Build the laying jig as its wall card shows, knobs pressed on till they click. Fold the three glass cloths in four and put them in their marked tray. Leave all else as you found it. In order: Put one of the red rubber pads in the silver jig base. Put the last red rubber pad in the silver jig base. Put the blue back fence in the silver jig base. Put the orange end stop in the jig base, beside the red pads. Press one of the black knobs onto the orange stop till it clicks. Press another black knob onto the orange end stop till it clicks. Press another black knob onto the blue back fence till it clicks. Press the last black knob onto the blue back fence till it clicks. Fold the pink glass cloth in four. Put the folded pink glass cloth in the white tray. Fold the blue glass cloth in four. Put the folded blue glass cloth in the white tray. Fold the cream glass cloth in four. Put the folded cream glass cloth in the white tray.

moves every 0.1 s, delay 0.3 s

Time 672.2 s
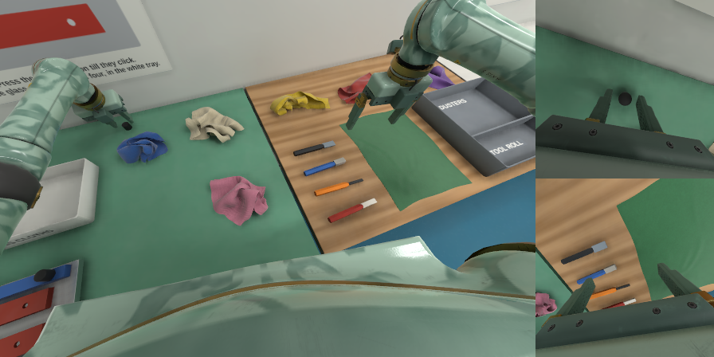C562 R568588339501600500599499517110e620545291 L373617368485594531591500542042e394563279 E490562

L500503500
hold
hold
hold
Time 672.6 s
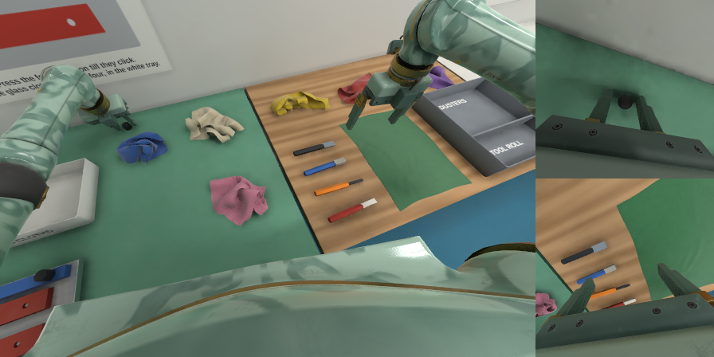C562 R568588339501600500599499517110e620545291 L373620368485594531591500543042e395564280 E490562

hold
hold
hold
L499499499
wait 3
L500499500500500499460
L500499500500500499460
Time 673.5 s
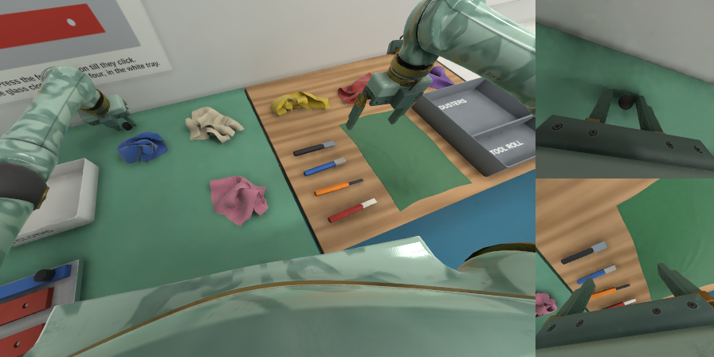C562 R568588339501600500599499517110e620545291 L373620368485594531591500542042e395564280 E490562

L500499499500500500473
L500499499
hold
hold
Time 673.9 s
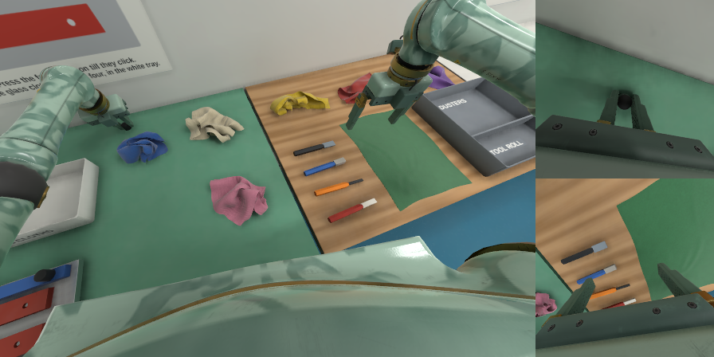C562 R568588339501600500599499517110e620545291 L373620368486594531591500542023e395564280 E490562

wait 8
L500490498
L501479497
L501467495
L501460493
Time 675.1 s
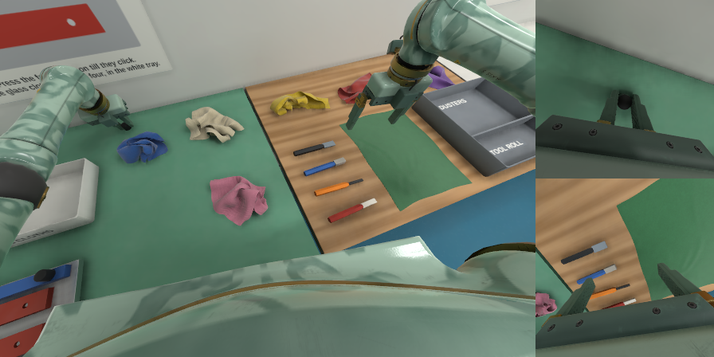C562 R568588339501600500599499517110e620545291 L373620368485594531591500542023e395564280 E490562

L499460490
L498464485
L496473477
L493480470499499500500
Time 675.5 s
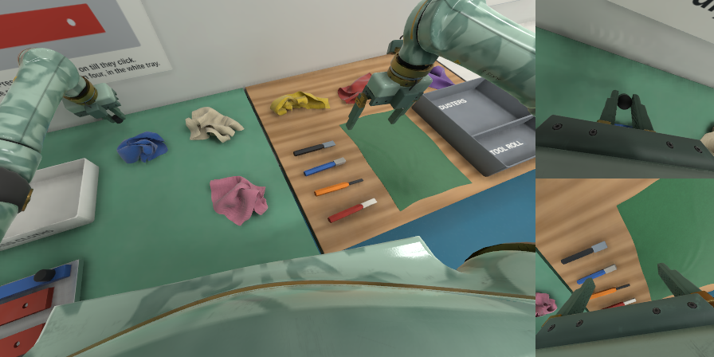C562 R568588339501600500599499517110e620545291 L373608366485594532591500543023e391562277 E490562

L490489463499498500500
L489496458499498499500
L488499454499498499500
L487499454499498499500
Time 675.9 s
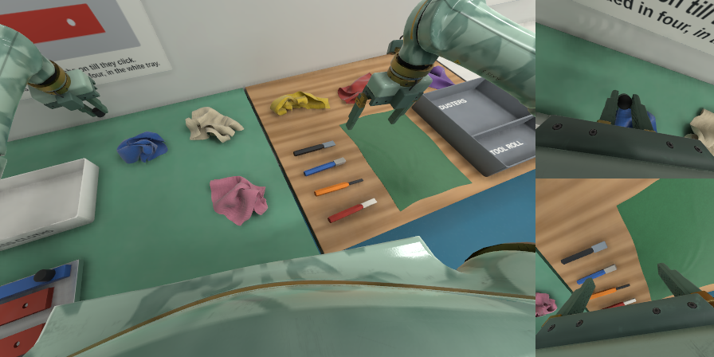C562 R568588339501600500599499517110e620545291 L372596358485594532590500543023e383561270 E490562

L487499454499497500500
L488499454
L488500453499498499500
L488500454499498499500
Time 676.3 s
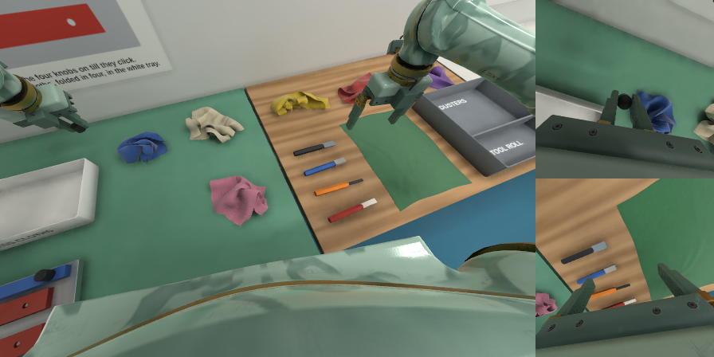C562 R568588339501600500599499517110e621545291 L367595342484594531589500545023e372561252 E490562

L488499454499497499500
L488499454
L488499454500498499500
L488499454500498499500e501436460
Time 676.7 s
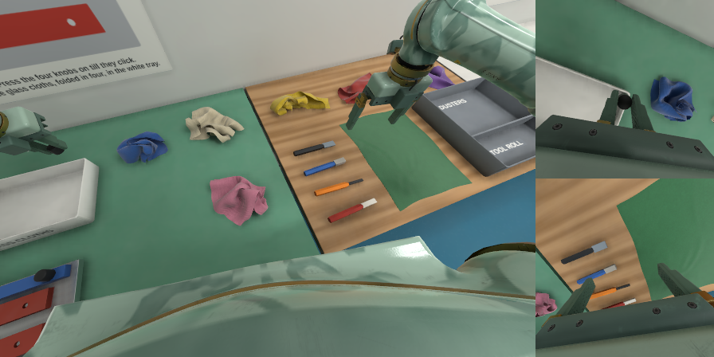C562 R568588339501600500599499517110e621545291 L361594321483594530587500549023e365553233 E490562

L488499454500497499500e508435465
L487499454e513444469
L487499454499498500500
L487498454500497500500
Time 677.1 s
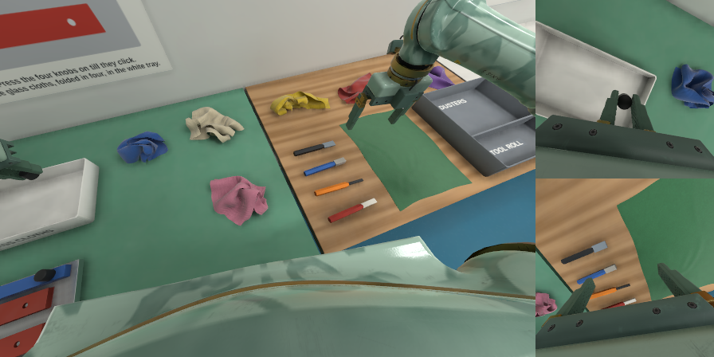C562 R568588339501600500599499517110e621545291 L357594303482594530586500551023e362531215 E490562

L487499454
L487499455500498499500
L487500455499497500500
L487501456
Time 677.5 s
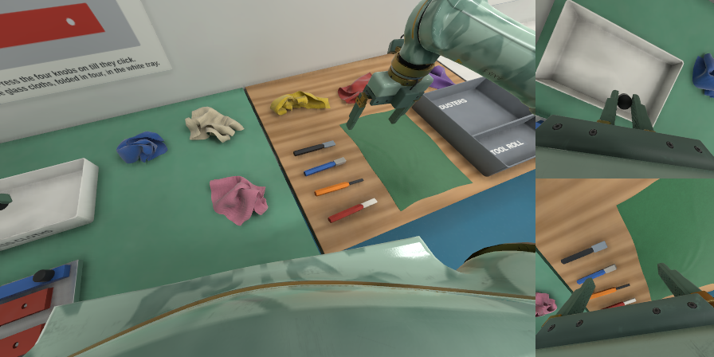C562 R568588339501600500599499517110e621545291 L351593283481594529584500554023e368510202 E490562

L486503456
L485505457500499500500e514498476
L484507457
L485508458
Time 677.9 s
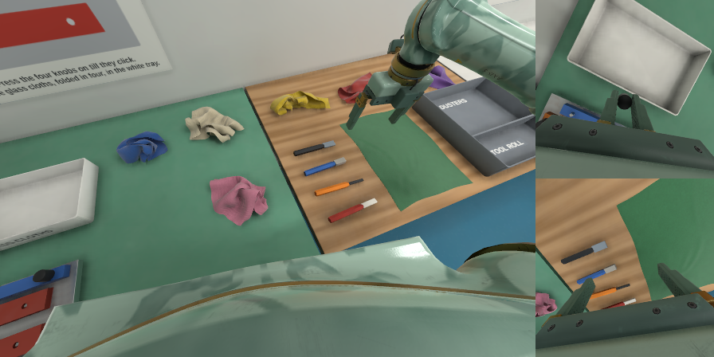C562 R568588339501600500599499517110e621545291 L346593265480594529582500557023e376501192 E490562

L486512461
L487517466
L489520476
L494520487
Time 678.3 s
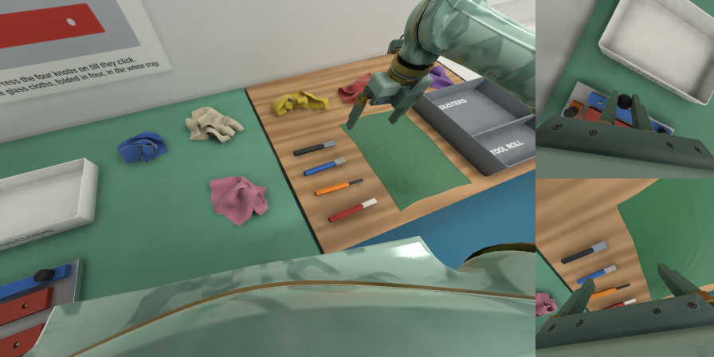C562 R568588339501600500599499517110e621545291 L339596247480594529582500558023e382501182 E490562

L497512495
hold
hold
hold
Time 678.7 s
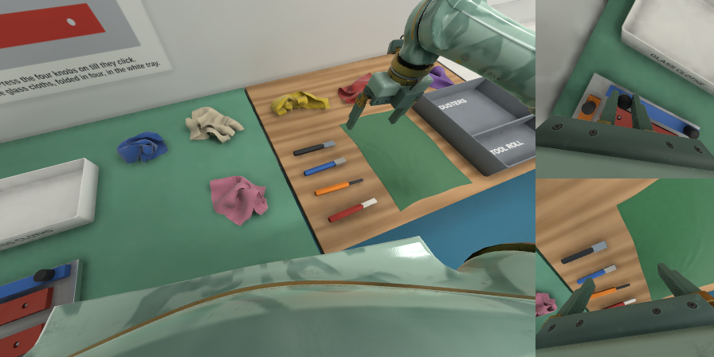C562 R568588339501600500599499517110e621545291 L335604236480594528582500558023e382506179 E490562

hold
L500501500
L500502499
L500503499
L500504500
L500504500
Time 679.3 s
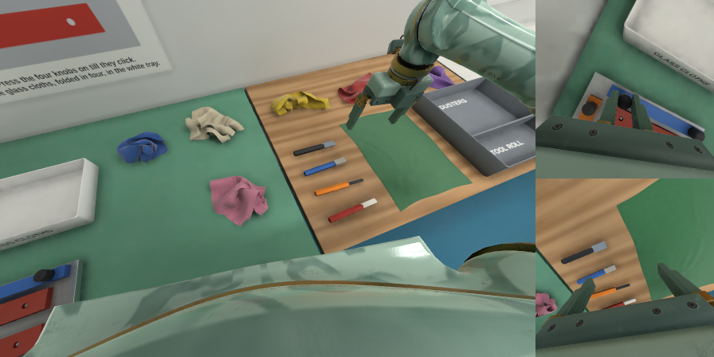C562 R568588339501600500599499517110e621545291 L335605236480594528582500558023e382506179 E490562

L500504500
L500504499
L500504499
L500503500
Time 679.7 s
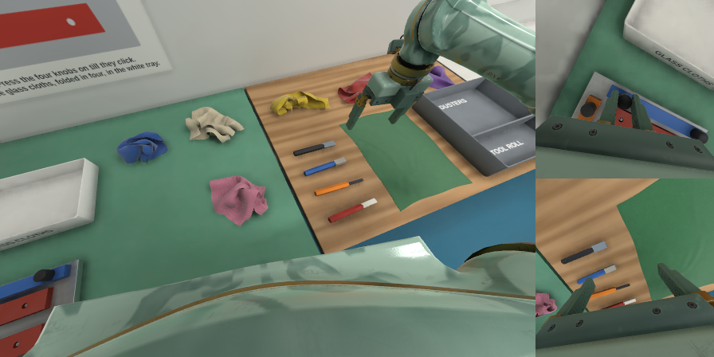C562 R568588339501600500599499517110e621545291 L335607236480594528582500558023e381507179 E490562

L500502500
hold
L500501500
L500501500
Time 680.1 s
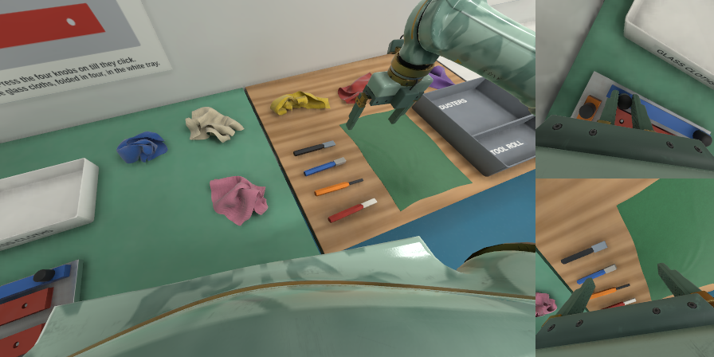C562 R568588339501600500599499517110e621545291 L335609236480594528582500558023e380508180 E490562

hold
L500501499
hold
L500502500
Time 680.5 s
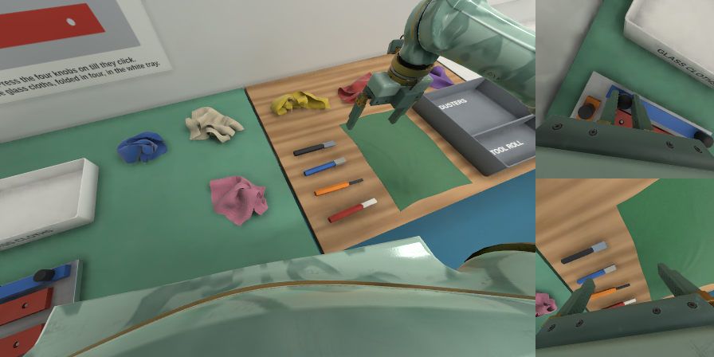C562 R568588339501600500599499517110e621545291 L335609236480594528582500558023e380508180 E490562

hold
L500503499
hold
L501501499
L501501499
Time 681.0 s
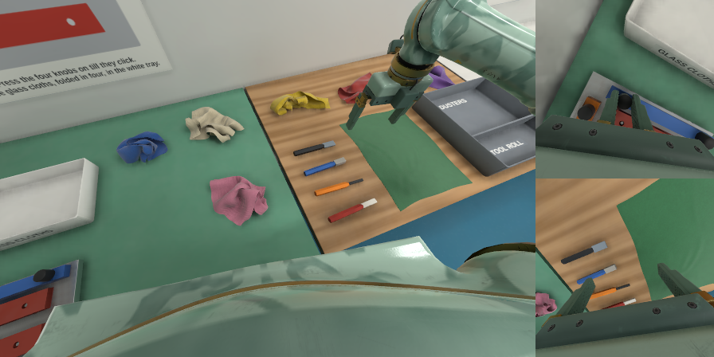C562 R568588339501600500599499517110e621545291 L334610236480594528582500558023e380508180 E490562

hold
L500502499
hold
hold
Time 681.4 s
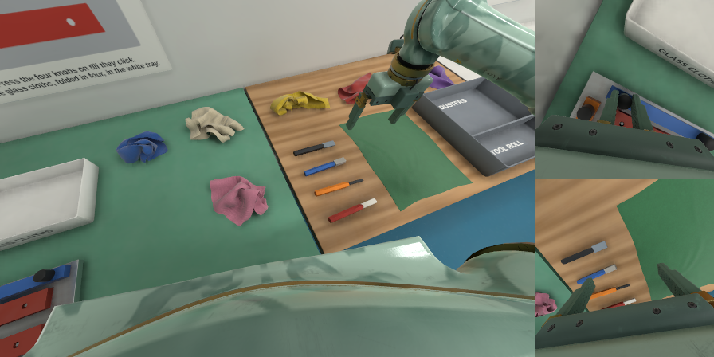C562 R568588339501600500599499517110e621545291 L334610236480594528582500558023e379508181 E490562

hold
hold
L501501500
hold
L500501500
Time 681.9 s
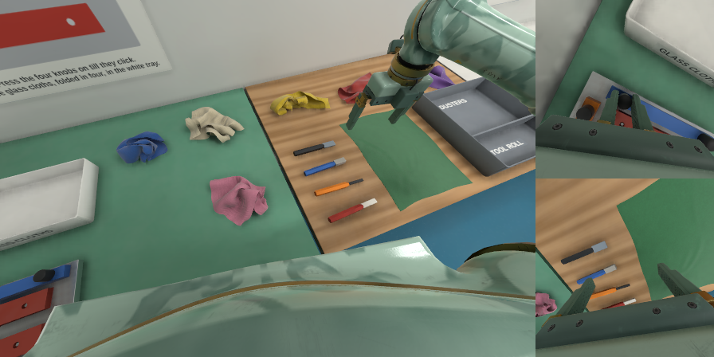C562 R568588339501600500599499517110e620545291 L334611236480594528582500558023e379509181 E490562

L500501500
L500501500
L500501500
L500502500
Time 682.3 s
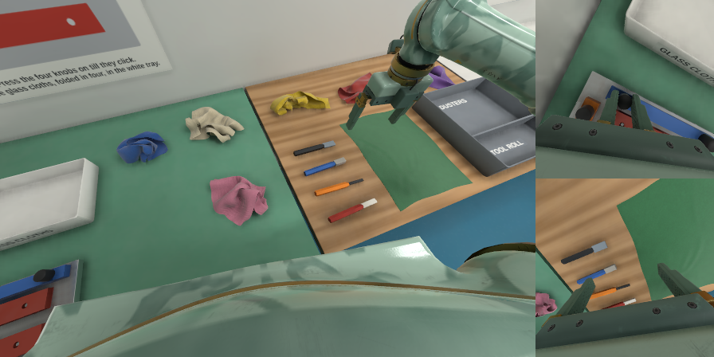C562 R568588339501600500599499517110e621545291 L334612236480594528582500558023e379509181 E490562

hold
L500503500
hold
L500504500
hold
L500505500
hold
L500506500
hold
L500507500
hold
L500508500
hold
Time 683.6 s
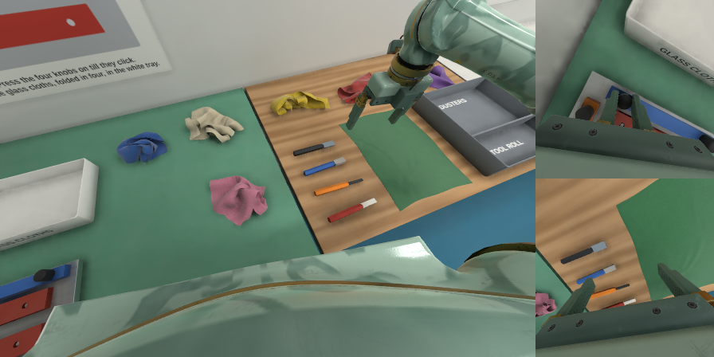C562 R568588339501600500599499517110e620545291 L334612236479594529582500558023e378509181 E490562

L500508500
L500509500
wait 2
L500506500
L500504500
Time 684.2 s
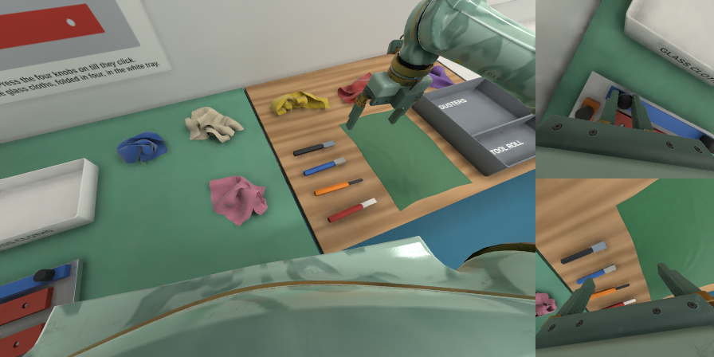C562 R568588339501600500599499517110e620545291 L334612236479594529582500558023e378509182 E490562

L500502500
L500499500
L500498500
L500497500
hold
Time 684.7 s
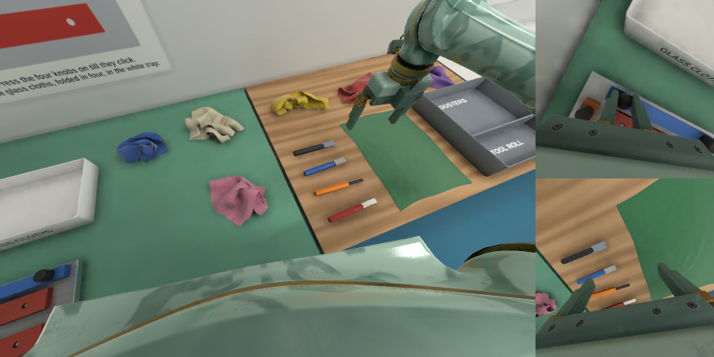C562 R568588339501600500599499517110e620545291 L334612236480594528582500558023e378509181 E490562

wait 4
L500499500
hold
hold
hold
L500500500
hold
hold
hold
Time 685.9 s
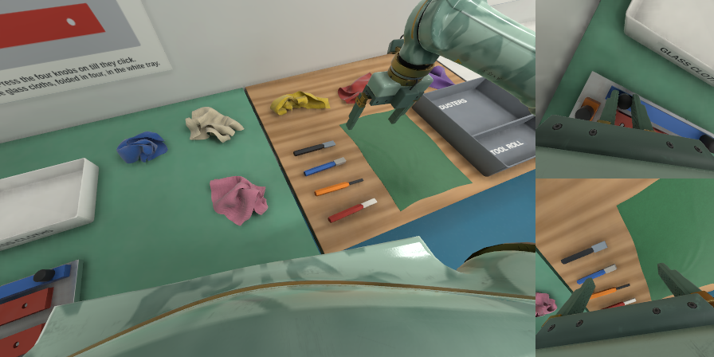C562 R568588339501600500599499517110e620545291 L334612236480594528582500558023e378509182 E490562

hold
hold
hold
hold
L500500500500500500522
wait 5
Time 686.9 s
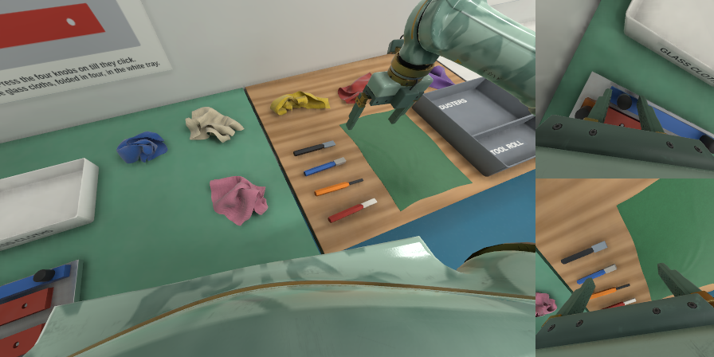C562 R568588339501600500599499517110e621545291 L334612236480594528582500558045e378509182 E490562

L500499499
L501491499
L503482498
L506474498499501499500
L509470497498502498500
L516470498495505496500
L522472498491507495500
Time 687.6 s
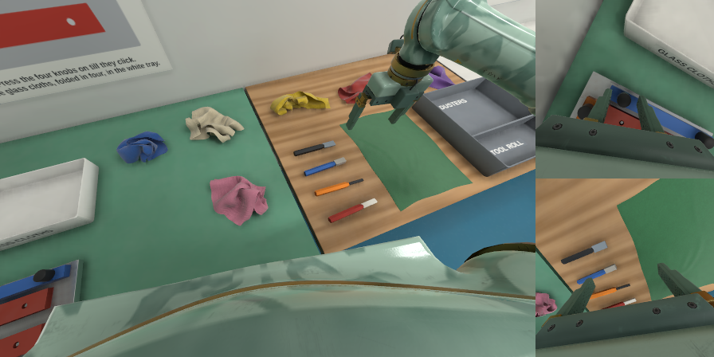C562 R568588339501600500599499517110e621545291 L335608236480594528582500558045e380507180 E490562

L526474498488509494500
L527476499488509493500
L523480499490508493500
L518485499493506495500
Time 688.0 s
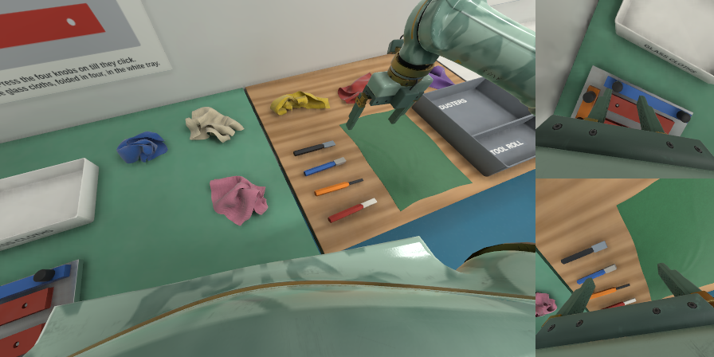C562 R568588339501600500599499517110e621545291 L341596235486596522585501553045e386499178 E490562

L510492499496503497500
hold
hold
L500500500
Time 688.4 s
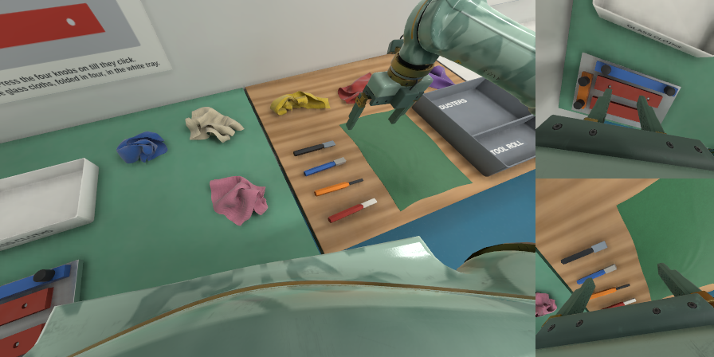C562 R568588339501600500599499517110e620545291 L350588234495599509590501543045e389492181 E490562

hold
hold
L505499507500501500500
L511499516499502500500
L517499525498503499500
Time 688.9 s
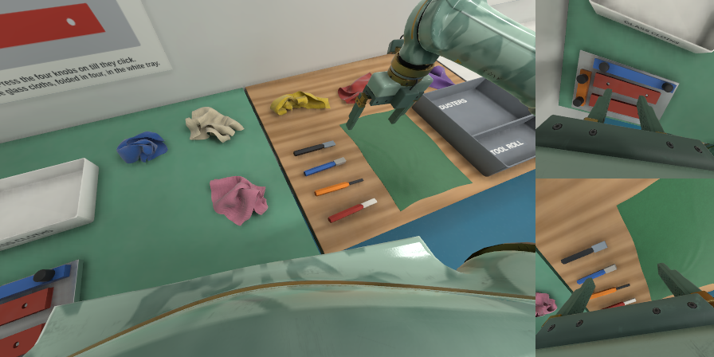C562 R568588339501600500599499517110e621545291 L351587234496600508591500542045e389492181 E490562

L521499532498504499500
L524499536498505499500e486500521
L525499536498505499500
L525499535498505499500
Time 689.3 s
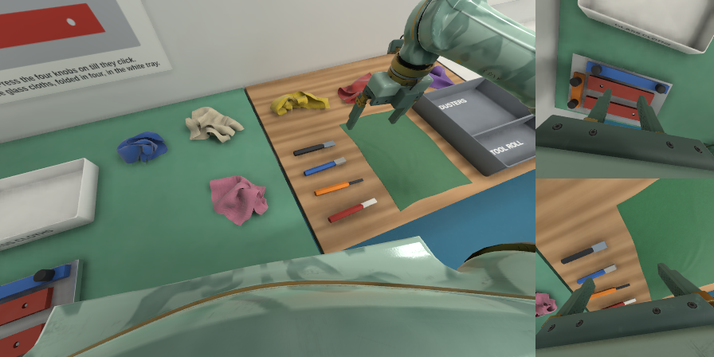C562 R568588339501600500599499517110e620545291 L355587240497600506592500540045e387490185 E490562

L525499534498505499500
L526498533499505499500
L528499532499504499500
L530499531499504499500
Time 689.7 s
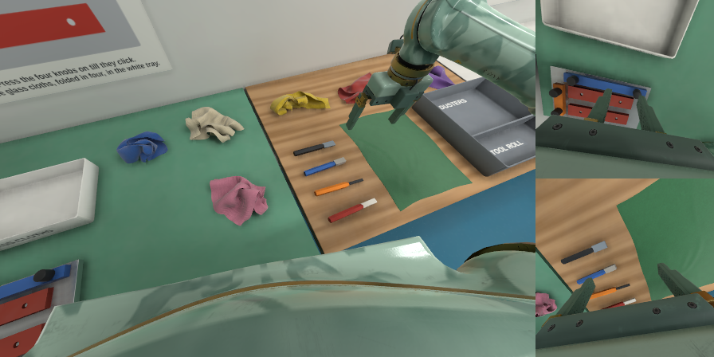C562 R568588339501600500599499517110e621545291 L366586256498600503594501533045e381490196 E490562

L530499529499505499500
L531499528500505499500
L533499527500504500500
L535499526500504500500
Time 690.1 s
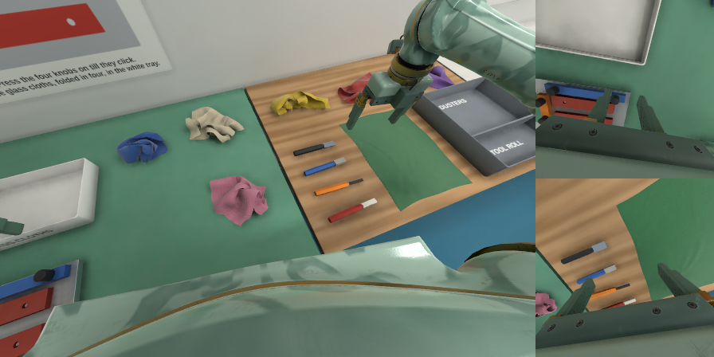C562 R568588339501600500599499517110e620545291 L377586269499600500596501527045e376492208 E490562

L536499524500504500500
L537499523501504499500
L538500522501504499500
L538500521501504499500
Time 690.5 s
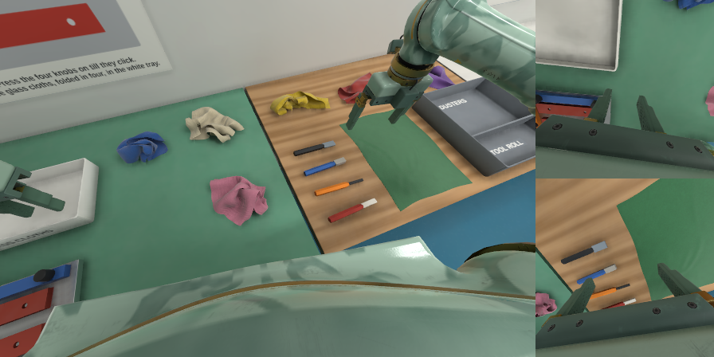C562 R568588339501600500599499517110e621545291 L391586281499600499598501521045e374493222 E490562

L538500522501504500500e516493539
L538499522501505500500e513500537
L538499521500505499500e510506535
L538499521500504499500e509509534
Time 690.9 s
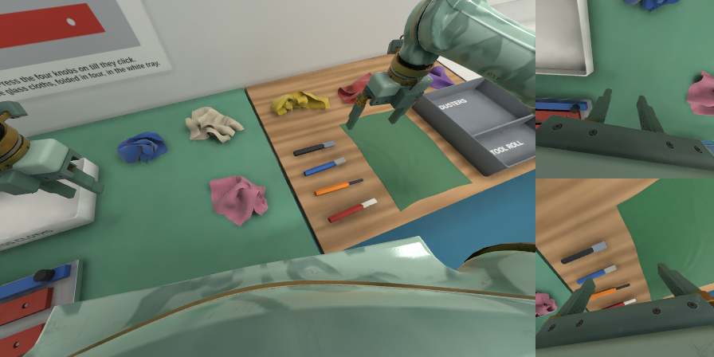C562 R568588339501600500599499517110e620545291 L407586290499600499599501516045e378489239 E490562

L538500522501504499500e511511534
L539500522501504499500e513513534
L539500522501504499500e515514534
L538499522501504500500e516515533
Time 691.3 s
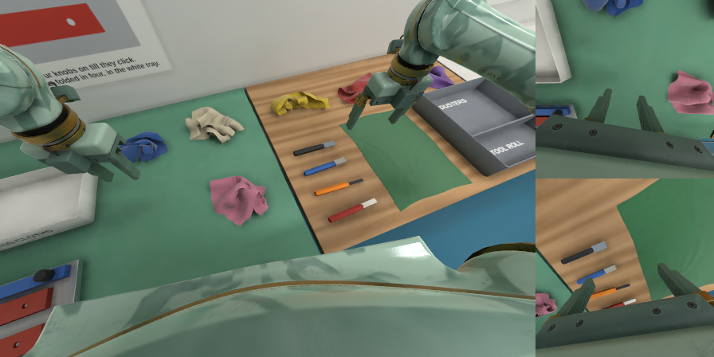C562 R568588339501600500599499517110e620545291 L423586299499600499600501510045e384490255 E490562

L537499521501504499500e515519531
L531500517500504499500e508523525
L521500513e502524518
L511499507e500516510
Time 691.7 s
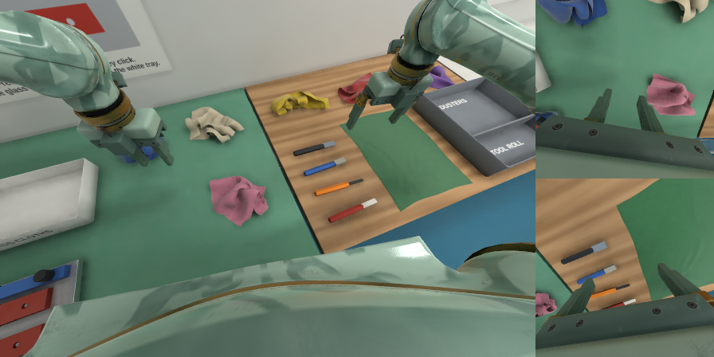C562 R568588339501600500599499517110e620545291 L439586309499600500600501504045e390495269 E490562

L504499502e498508503
L501500500501501500500e499501500
hold
hold
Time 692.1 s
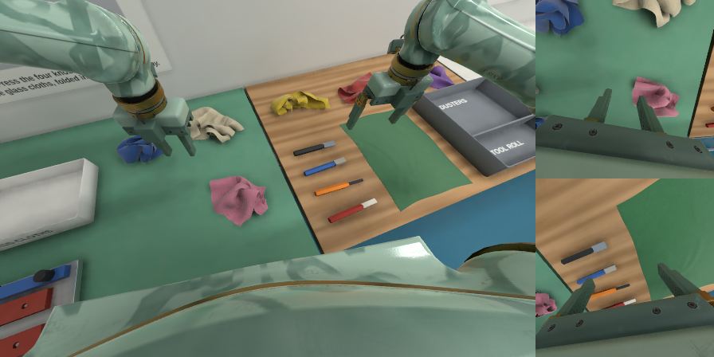C562 R568588339501600500599499517110e621545290 L449586314500600499600500501045e393504277 E490562

hold
hold
L500500499
hold
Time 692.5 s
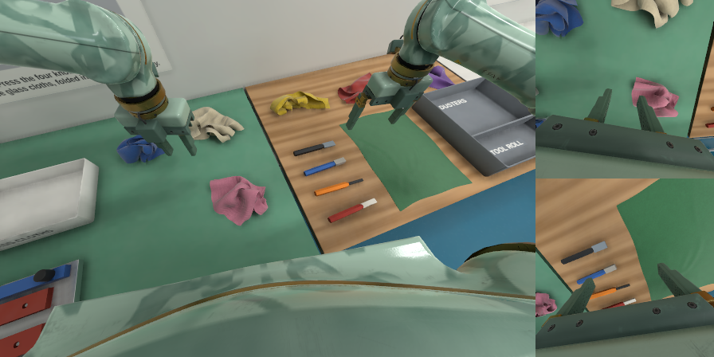C562 R568588339501600500599499517110e620545291 L449586315500600500600500500045e393504277 E490562

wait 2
B498503503
B493511512
B486521525
B479529536
B475534541
B475536542
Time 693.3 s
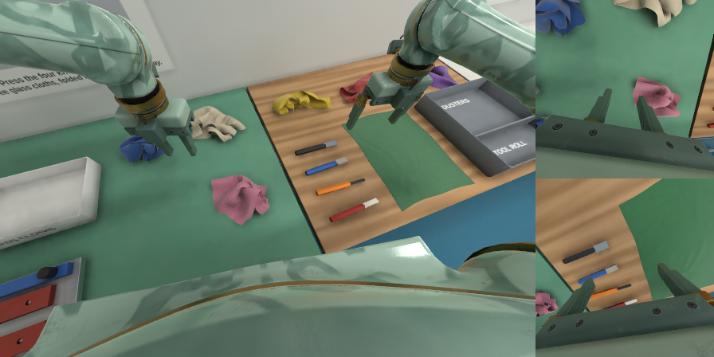C562 R568589339501600500599499517110e619545290 L449586314499600500600501500045e392504277 E490562

B478532538
L501500500 B483525530
B490514517
hold
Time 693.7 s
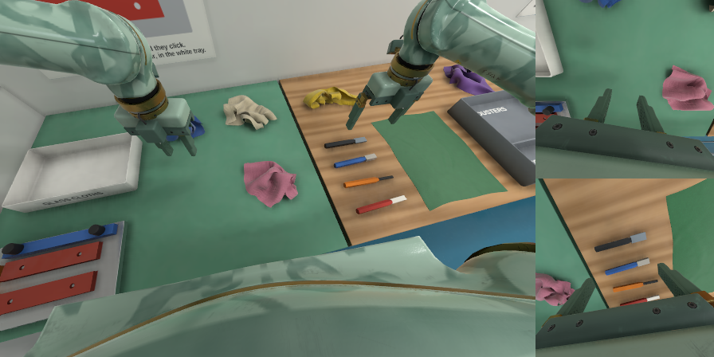C562 R568588339501600500599499517110e618545291 L449586314500600500600500500045e390504274 E490562

hold
hold
hold
hold
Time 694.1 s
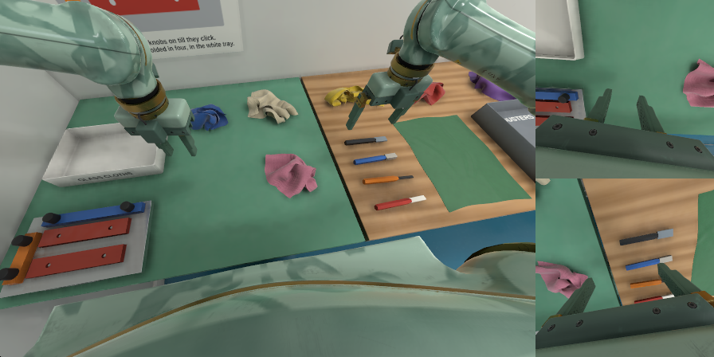C562 R568588339501600500599499517110e621545291 L449586314500600500600500500045e393504278 E490562

hold
hold
E507494
E524482
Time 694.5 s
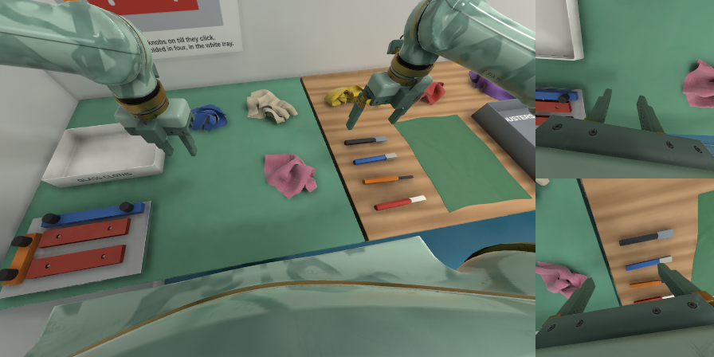C562 R568588339501600500599499517110e621545291 L449586314500600500600500500045e393504278 E490562

E540471
E541471
hold
hold
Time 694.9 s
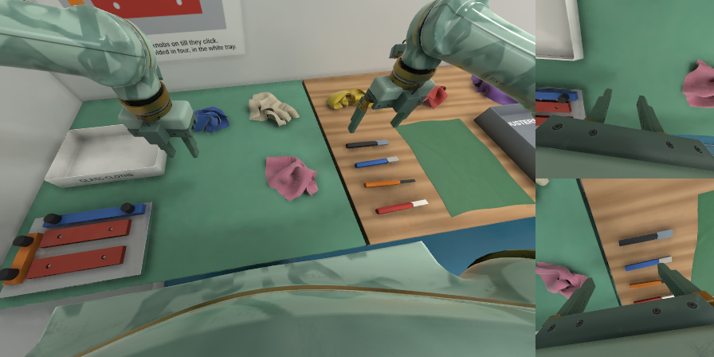C560 R571589336501600500599499514110e622545287 L451586315500600500600500497045e394505280 E492561

hold
hold
hold
hold
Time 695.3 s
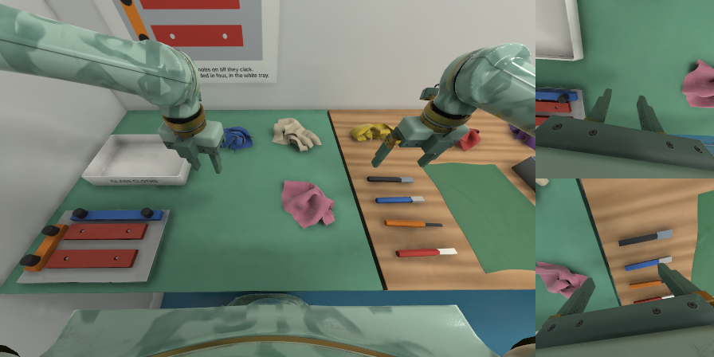C555 R584590324501600500600499500110e628547268 L463588320500600500599500483045e401506293 E500555

hold
B500497500
B500487500
B500475501
B500466501
B500465500
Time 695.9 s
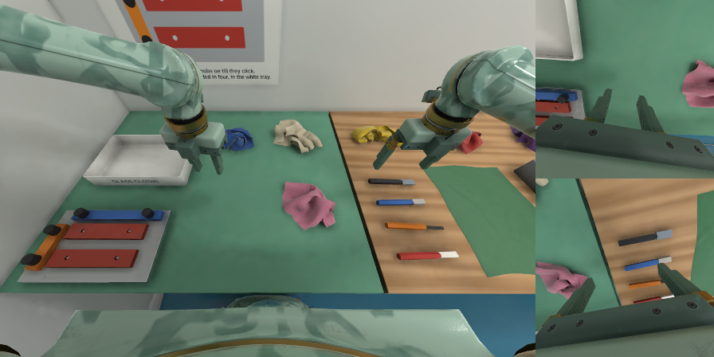C555 R585590324501600500600499499110e628547267 L463588320500600500599500483045e402506293 E500555

B500473500
B500486500
hold
hold
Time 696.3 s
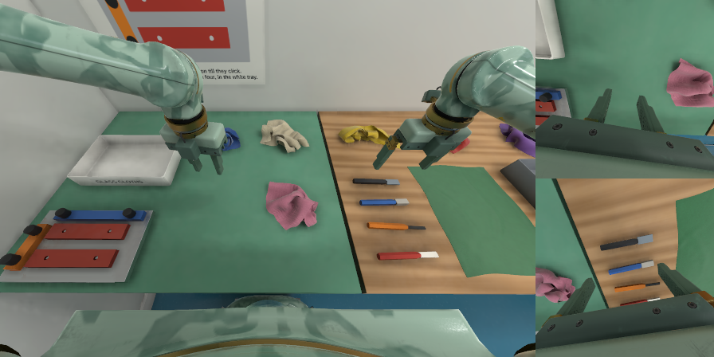C555 R585590324501600500600499500110e626547267 L463588320500600500599500483045e399506293 E500555

hold
hold
hold
hold
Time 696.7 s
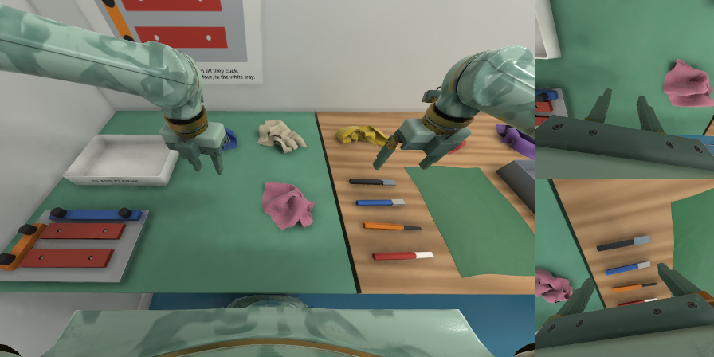C555 R585590324501600500600499499110e629547267 L463588320500600500599500483045e402506293 E500555

hold
L498499500
L493498502501499501500
L484495504502497503500
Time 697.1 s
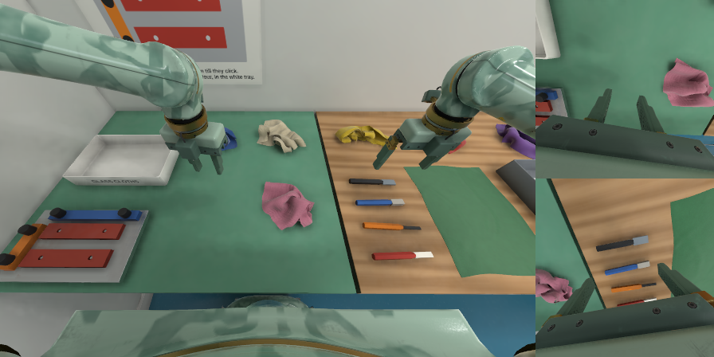C555 R585590324501600500600499500110e628547267 L463588320500600500599500483045e402506293 E500555

L475493506503495504500
L467490507503494505500
L459487507503492507500e486485481
L452484506504490507500e484483476
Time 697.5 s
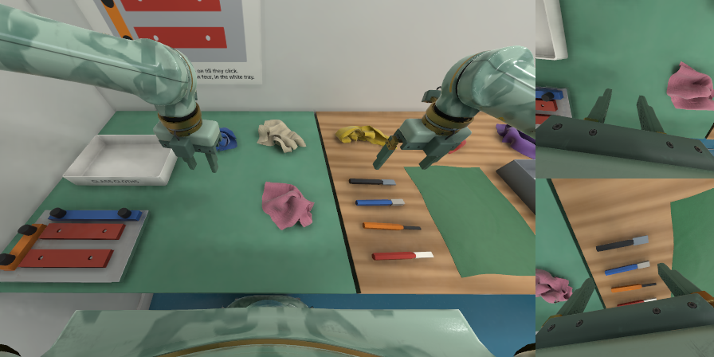C555 R585590324501600500600499500110e628547267 L459587321497600502599503486045e400505292 E500555

L446482503504489507500e480484471
L441481499504487507500e477487467
L438481495504486507500e476489463
L438482489503485506500e475493460
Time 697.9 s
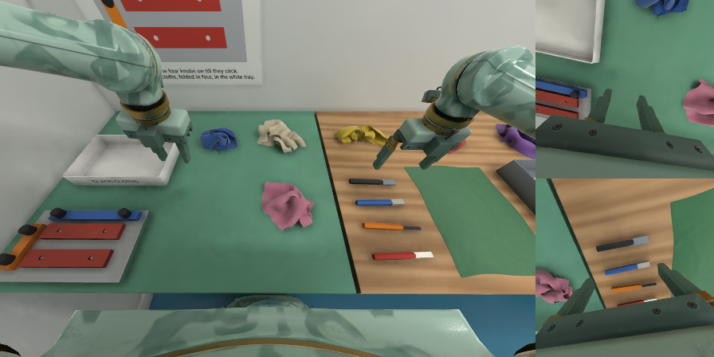C555 R585590324501600500600499500110e628547267 L441581324488599506599512498045e393500284 E500555

L439484483502485505500e474497456
L443488478501485503500e475503456
L448494474501485500500e475510455
L456500470500486498500
